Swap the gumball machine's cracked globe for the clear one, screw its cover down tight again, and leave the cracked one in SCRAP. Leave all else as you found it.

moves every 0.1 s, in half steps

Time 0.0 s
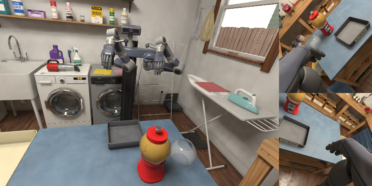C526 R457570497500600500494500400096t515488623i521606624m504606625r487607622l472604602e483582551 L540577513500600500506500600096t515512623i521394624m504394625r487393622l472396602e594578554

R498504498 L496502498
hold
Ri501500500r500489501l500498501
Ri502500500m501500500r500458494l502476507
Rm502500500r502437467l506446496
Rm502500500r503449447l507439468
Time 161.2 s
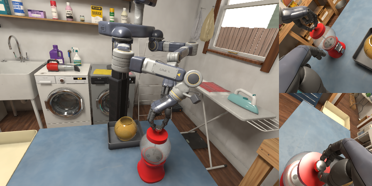C526 R531595370502600495400501491021t513528625i524567625m506561625r490543556l478542551e483536407 L546591432500600500524500597096t515513623i524394624m506394625r490460566l479461560e596530523

R498502501502478499500t501496500i500504500m500505500e534494503
R497502502502446499500t502493500i500507500m500512500r500499502l500500502
R496500500501418502500i500505500m500512500r500498506l500499503
R497500499502402503500t501497500i499501500m500508500r500500505l501497504e472480500
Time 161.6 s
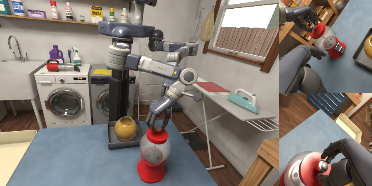C526 R530596369502600498410501456036t515522625i524574625m506572625r490541558l478541553e476533406 L546591432499600500524500597096t515513623i524394624m506394625r490460566l479461560e596530523

R497500499502394503500m500501500r500499503l501498505
R500500500502392503500r500500502l500500503e452482504
R501500502501392502500r500500502l500500503
R501500502498392501500m500499500r500500502e438496512
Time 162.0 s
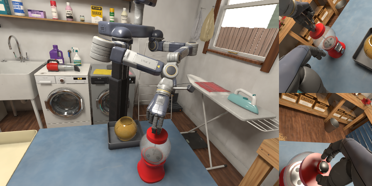C526 R531596368500600501471501404036t515521625i524573625m506573625r490541563l478540557e458527409 L546591432500600500524500597096t515513623i524394624m506394625r490460566l479461560e596530523

R500500504500392500500r500500502
R499500505500392500500r500500502l501500502e444504518
R498500504501404497500r500500502e464504514
R498498501501422497500
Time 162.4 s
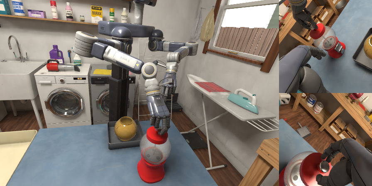C526 R531596369499600500548501412036t515521625i523573625m506572625r490541565l479539560e440525415 L546591432500600500524500597096t515513623i524394624m506394625r490460566l479461560e596530523

R498498501499432498500r500499501
R498498501499434498500
R498500501499434498500
R499500503499434498500
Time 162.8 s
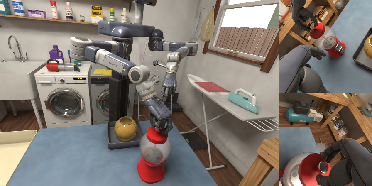C526 R531596368499600500585500447036t515521625i523573625m506572625r490540566l479539560e434532417 L546591432499600500524500597096t515513623i524394624m506394625r490460566l479461560e596530523

R499500505500428500500e545584479
R499500505500418500500e572598473
R499502505500410500500
R497504506500402500500
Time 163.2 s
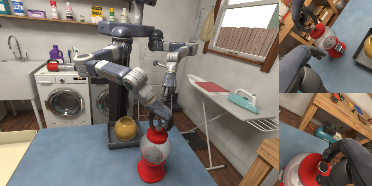C526 R531596368500600500600500505036t515521625i523573625m506572625r490540566l479539560e441549415 L546591432500600500524500597096t515513623i524394624m506394625r490460566l479461560e596530523

R497500506498396501500
R499500510500404500500
R499498510500422500500e638464467
R496498509498454501500
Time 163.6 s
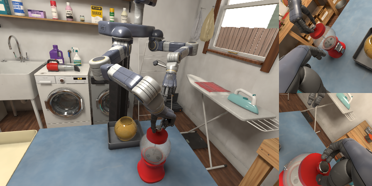C526 R531597369500600501573499568036t515521625i523573625m506572625r490540566l479539560e461546408 L546591432500600500524500597096t515513623i524394624m506394625r490460566l479461560e596530523

R495496507498484501500
hold
hold
hold
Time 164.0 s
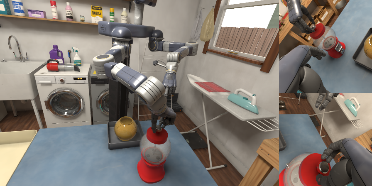C526 R531596369500600501568499573036t515521625i523573625m506572625r490540566l479539560e463545408 L546591432500600500524500597096t515513623i524394624m506394625r490460566l479461560e596530523

hold
R501500506
R501500506
hold
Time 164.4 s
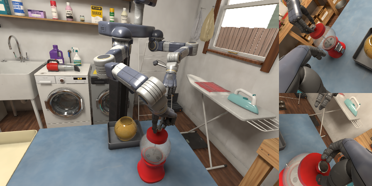C526 R531596368500600501568500573036t515521625i523573625m506572625r490540566l479539560e464545408 L546591432499600500524500597096t515513623i524394624m506394625r490460566l479461560e596530523

hold
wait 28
Rt500502500i500499500m500499500
R495500507499498498500t500506500i500495500m500495500
R495502507499496498500m500495500
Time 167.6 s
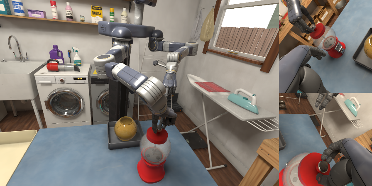C526 R531596368500600500567499574030t515525625i524570625m506570625r490540566l479539560e464545408 L546591432500600500524500597096t515513623i524394624m506394625r490460566l479461560e596530523

R496502509500496500500t500506500i500495500m500495500
R496500509500496500500t500505500i500495500m500495500
R496500509500496500500t500500499i500495500m500495500
R498500508500494500500t500502500i500499500m500499500
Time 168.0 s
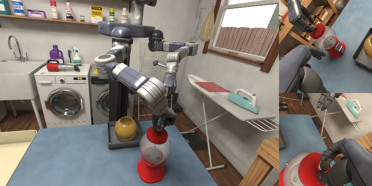C526 R531596368500600501565499576025t515526625i524566626m506565626r490540566l479539560e465545407 L546591432500600500524500597096t515513623i524394624m506394625r490460566l479461560e596530523

R496500509t501511497i499496498m500497498r500500499l500500499
R496500509498502501500t501519495i499492498m500494497r500500497l500500497
R497502506498526501500t502524492i499489497m499491496l501500497
R497500506500556500500t502522493r500500497
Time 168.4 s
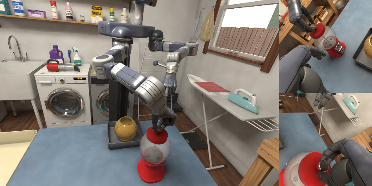C526 R531596368500600500574500567021t514529624i524566626m506564625r490540563l479539557e463545408 L546591432499600500524500597096t515513623i524394624m506394625r490460566l479461560e596530523

R499500505500584500500t503522493i498488497m500491497r500500497l501501497e450516513
R499500505500600500500
R500500504499600498500m500491497r500500497
R500500504499596498500r500500497l500500498e461492516
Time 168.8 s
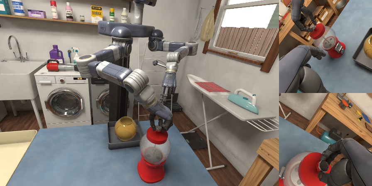C526 R531596368499600500599501510021t514529624i524565626m506564625r490540561l479540555e443549414 L545591432500600500524500597096t515513623i524394624m506394625r490460566l479461560e596530523

R500500504499588498500
R502500503499578498500t505522493r500501497l500500498e499460494
R502500503500574500500
R502500503502574499500e530470480
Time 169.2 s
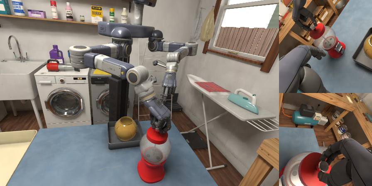C526 R530596368499600500583501444021t514529624i524565626m506563625r490541557l479540552e434540418 L546591432500600500524500597096t515513623i524394624m506394625r490460566l479461560e596530523

R502500503502574499500m500492497r500501499l500501499
R502500503500574500500
R504500502498580501500
R504500502500588500500r499501499l500501499
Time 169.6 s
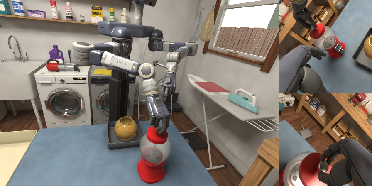C526 R530596368500600500538500408021t513528624i524565626m506563625r490542557l478541552e438535415 L546591432500600500524500597096t515513623i524394624m506394625r490460566l479461560e596530523

R503500501500596500500e608500455
R503500501500604500500
R503500501498610501500e642512462
R503500501501612502500t507523492r500501500
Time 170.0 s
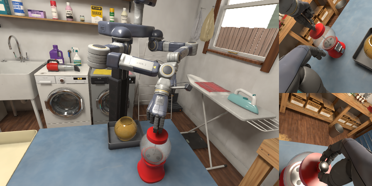C526 R531596368501600500462500408021t513528624i524565626m506564625r490542556l478542551e457535408 L546591432500600500524500597096t515513623i524394624m506394625r490460566l479461560e596530523

R501500502501612502500
R500502504501610502500e639526497
R498504508503604501500e629504504
R498502508503590501500e619492510
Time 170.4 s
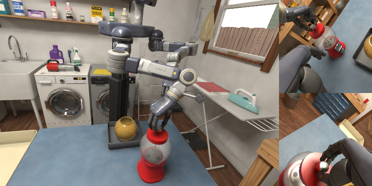C526 R531596368500600500407500462021t513529624i524565626m506564625r490543556l478542551e477538407 L546591432500600500524500597096t515513623i524394624m506394625r490460566l479461560e596530523

R499502505503566501500
R497502506503534501500
hold
hold
hold
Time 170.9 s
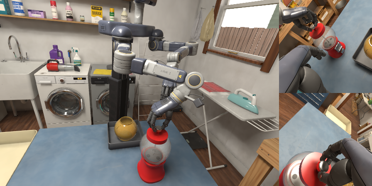C526 R531596369499600500401500484021t514529624i524565626m506564625r490543556l478542551e484538407 L546591432500600500524500597096t515513623i524394624m506394625r490460566l479461560e596529522

Rt508523493i498488496
Rt508522493i498489496m500492497
R498502504500502500500t504511498i499495499m500496499
R498502504500504500500t499500500i500500501m500501500
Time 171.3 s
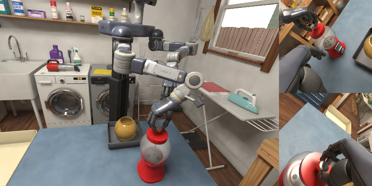C526 R531596368499600500401499484022t514528625i524566626m506564625r490543556l478542551e484538407 L546591432500600500524500597096t515513623i524394624m506394625r490460566l479461560e596529523

R498502504502504499500t499499500i500502500m500502500
R498502504502504499500t500498500i500503500m500503500
R499502505502488499500t501497500i500504500m500503500
R497500506502460499500t502495500i500506500m500505500r500499502l500499502
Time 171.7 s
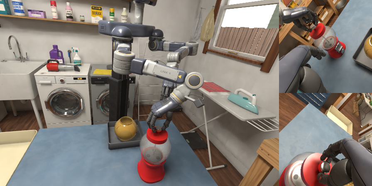C526 R531597368500600500403500478029t513525625i524569626m506568625r490543556l478542551e484538407 L546591432499600500524500597096t515513623i524394624m506394625r490460566l479461560e596529522

R497498506502430499500i500504500m500505500r500497504l500499503e490486499 Le501516502
R499498505500406500500r500498506l501498506
R499498505500394500500t501500500m500501500r500499504l500499504e453482499
R499500505500392500500l500500503e442478503
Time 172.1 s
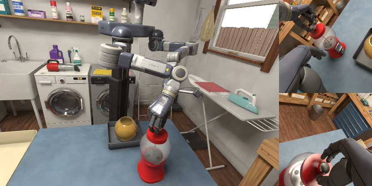C526 R531596368500600500442500419036t515522625i524572626m506572625r490541562l478540556e469533407 L546591432500600500524500597096t515513623i524394624m506394625r490460566l479461560e596529523

R498502504500392500500r500500502l500500502
R498500504500392500500r500500502e434498513
R498498504499392498500r500500502
R499500505501394497500r500500502l501500501e442508519
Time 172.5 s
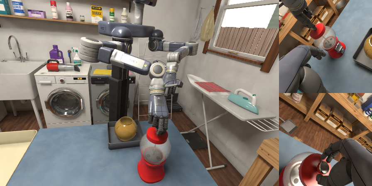C526 R531597368499600500521500402035t515522625i524572626m506572625r490540564l478540558e447529411 L546591432500600500524500597096t515513623i524394624m506394625r490460566l479461560e596529523

R499500503501406497500r500500502e469496513
R498498501501420497500
R498498501499430498500r500500501l500499501
R498498501499432498500
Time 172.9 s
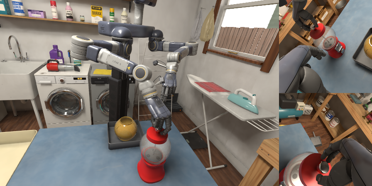C526 R531597368499600500573501432035t515522625i524572626m506572625r490540566l479539559e436529417 L546591432500600500524500597096t515513623i524394624m506394625r490460566l479461560e596529523

R498498501499432498500
R497500502500432500500
R498500504500430500500
R500500504500420500500e574588472
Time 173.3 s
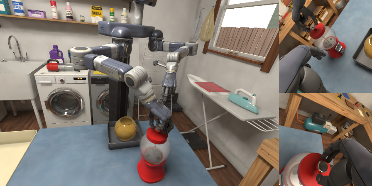C526 R531596368500600500598500478035t515522625i524572626m506572625r490540566l478539560e435541417 L546591432500600500524500597096t515513623i524394624m506394625r490460566l479461560e596529523

R499502505500412500500e595584469
R498506508500404500500
R498502508500396500500
R499498510500404500500e641468456
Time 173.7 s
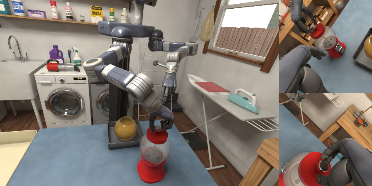C526 R531597368500600501587499549035t515522625i524572626m506572625r490540566l478539560e452551411 L546591432500600500524500597096t515513623i524394624m506394625r490460566l479461560e596529523

R499498510500422500500e635456466
R497496506497452499500
R495496507497482499500
hold
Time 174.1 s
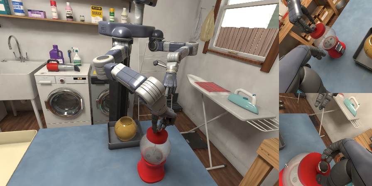C526 R531596368501600500569499573035t515522625i524572626m506572625r490540566l478539560e463546408 L546591432499600500524500597096t515513623i524394624m506394625r490460566l479461560e596529523

hold
hold
hold
hold
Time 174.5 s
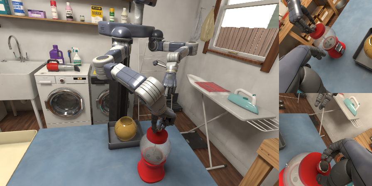C526 R531596368500600500569499573035t515522625i524572626m506572625r490540566l478539560e463546408 L546591432500600500524500597096t515513623i524394624m506394625r490460566l479461560e596529523

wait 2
R498500508500500500500
R498500508
Rt500503500i500496500m500498500
R498500508500498500500t500506500i500493500m500495500
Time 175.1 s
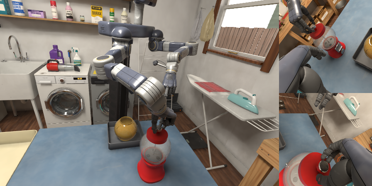C526 R531596368500600500569499573034t515523625i524572626m506572625r490540566l478539560e464546408 L546591432500600500524500597096t515513623i524394624m506394625r490460566l479461560e596529523

R498500508500496500500i500493500m500495500
R496500509500496500500t500505500i500493500m500495500
R496500509500496500500t500501500i500498499m500495500
R496500509500496500500m500495500
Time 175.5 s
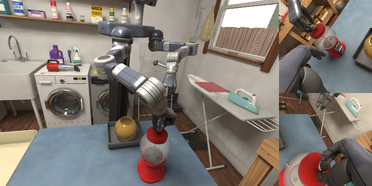C526 R531596368500600501566499575024t515526625i524566626m506566626r490540566l478539560e465545408 L546591432500600500524500597096t515513623i524394624m506394625r490460566l479461560e596529523

R496502509498496501500t500500499m500495500
R496502509498496501500t500508498i499494499m500498499
R495500507500496500500t501516496i498490498m500495497r500500497l501501498
R496502505500518500500t502521494i498488497m500493496
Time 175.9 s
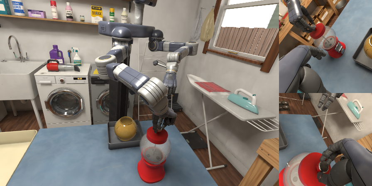C526 R531596368500600500564500577023t515528624i524566626m506564626r490540565l478539559e466545407 L546591432499600500524500597096t515513623i524394624m506394625r490460566l479461560e596529523

R497502506500550500500t501516496i498489497m500493497r500500497l501501497
R498500504500578500500t501517495r500500497e454518512
R498500504498598501500t502519495i498488497m500492497l500500498
R499500503497602499500t503521493i498487496m500491496r500500497l500500498e442506519
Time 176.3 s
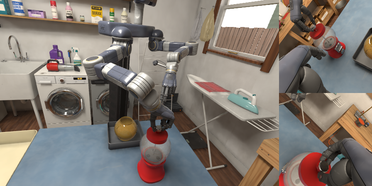C526 R531596368499600500595501533021t514528624i524565626m506564625r490540562l479540556e449549412 L546591432500600500524500597096t515513623i524394624m506394625r490460566l479461560e596529523

R499500503499596498500t504522493l500500498
R499500503499590498500r500501497l500501498
R499500503499582498500l500501498e491472501
R499500503499578498500r500501497l500501498
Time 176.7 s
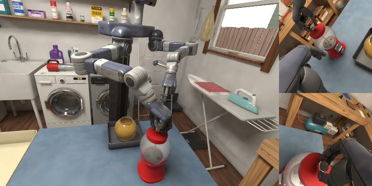C526 R531596368499600500594500465021t514528624i525564626m506563625r490541558l478541553e435545418 L546591432500600500524500597096t515513623i524394624m506394625r490460566l479461560e596529523

R501500502500576500500
R502500503502574499500
R502500503502574499500r500501499l500501499
R502500503500578500500
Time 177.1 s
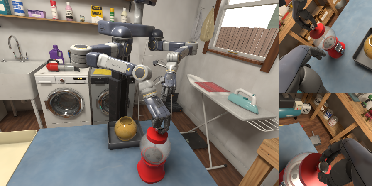C526 R531596368500600501561501420021t513528624i525564626m506563625r490542557l478541552e436538417 L546591432500600500524500597096t515513623i524394624m506394625r490460566l479461560e596529523

R501500502498586501500
R501500502500596500500t506523493r499501499
R501500502500604500500e625506456
R501500502500608500500
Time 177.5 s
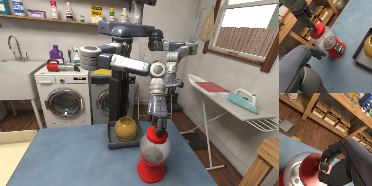C526 R531596368500600500495500400021t513527624i524563625m506563624r490543556l478542551e450538410 L546591432500600500524500597096t515513623i524394624m506394625r490460566l479461560e596529523

R501500502500610500500e641516472
R501502502501612502500
R500502504501612502500t508523493e642520495
R498504508504606502500e635498503
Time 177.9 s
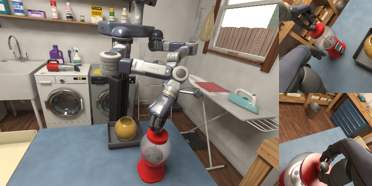C526 R531596368501600499422500437021t513528624i524563625m506563625r489543556l478542551e472541407 L546591432500600500524500597096t515513623i524394624m506394625r490460566l479461560e596529523

R496502509503592501500e620490508
R498502508501572502500e600502514
R498502508503542501500
hold
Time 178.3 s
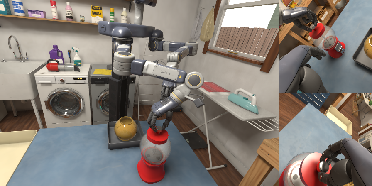C526 R531596368500600500401499484021t514528624i525564626m506564625r489543556l478542551e484540407 L546591432500600500524500597096t515513623i524394624m506394625r490460566l479461560e596529523

hold
hold
Rt508523492
hold
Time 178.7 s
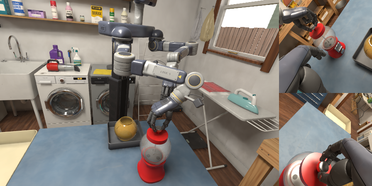C526 R531596368500600500401500485021t514528624i525564626m506564625r489543556l478542551e484540407 L546591432500600500524500597096t515513623i524394624m506394625r490460566l479461560e596529523

Rt505513496i498493498m500495498
R497502506502504499500t500501500i500499500m500499500
Rt499498500i500501500m500501500
R499502505502504499500t500498500i500503500m500503500
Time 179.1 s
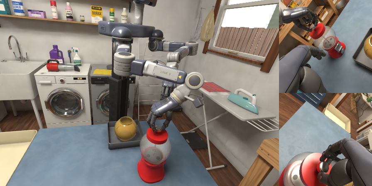C526 R531596368500600499401500487024t513526625i525565626m506565625r489543556l478542551e484540407 L546591432500600500524500597096t515513623i524394624m506394625r490460566l479461560e596529523

R499502505503492501500t501497500i500504500m500503500
R498502508503464501500t501495500i500507500m500506500r500499502l500499501e518492503
R498502508502432499500t501496500m500506500r500499504l500498503
R497500506500408500500t501498500m500504500r501497504l501498505e470482496
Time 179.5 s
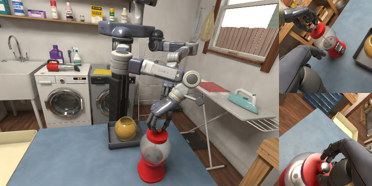C526 R531597368500600500408500461035t514522625i524571626m506571625r490542557l478541552e479538407 L546591432499600500524500597096t515513623i524394624m506394625r490460566l479461560e596529523

R497498506500396500500i499501500m500501500r500499506l501499503
R499498505500394500500r500499503l501498503e445486501
R498500504500392500500r500500502l501499503e437490506
R499502503502392499500r500500502l501499503e431492512 Le498514497
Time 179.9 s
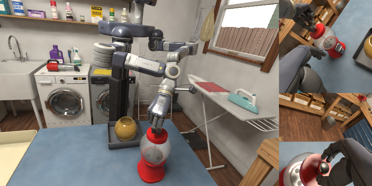C526 R531596368499600500465500406036t515521625i524572626m506572625r490540562l479539557e459532408 L546591432500600500524500597096t515513623i524394624m506394625r490460566l479461560e596529523

R500502504501392497500
R499500505501392497500r500500502l500500502e436510521
R498498504499398498500r500500502e459494517 Le502524499
R497500502499414498500
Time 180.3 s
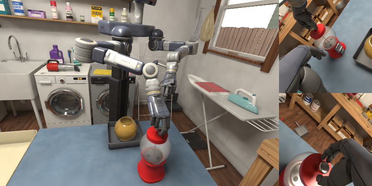C526 R531597369499600500545501411036t515521625i523572626m506572625r490540565l479539560e440530415 L546591432500600500524500597096t515513623i524394624m506394625r490460566l479461560e596529523

R498498501501428497500
R500496500501432497500
R498500501499432498500
R497500502500430500500
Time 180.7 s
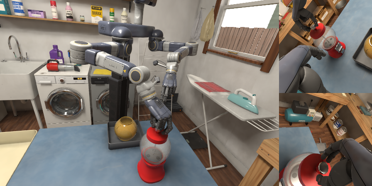C526 R531596368500600500580500441036t515521625i523572626m506572625r490540566l478539560e434536418 L546591432499600500524500597096t515513623i524394624m506394625r490460566l479461560e596530523

R498500504500428500500
R499500505499420498500e570578474
R499502505500412500500
R498504508498404501500
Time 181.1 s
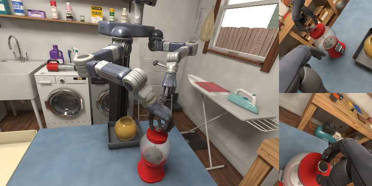C526 R531597368500600501600500503036t515521625i523572626m506572625r490540566l478539560e442549415 L546591432500600500524500597096t515513623i524394624m506394625r490460566l479461560e596530523

R500500507498396501500
R498500508500404500500
R499498510500420500500
R496498509500450500500
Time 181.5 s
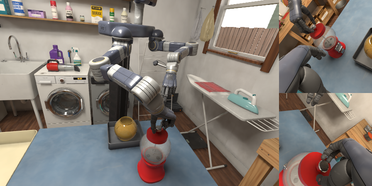C526 R531597368500600501574499567036t515521625i523572626m506572625r490540566l478539560e461548409 L546591432499600500524500597096t515513623i524394624m506394625r490460566l479461560e596530523

R494498510500480500500
R493500508498496501500
hold
hold
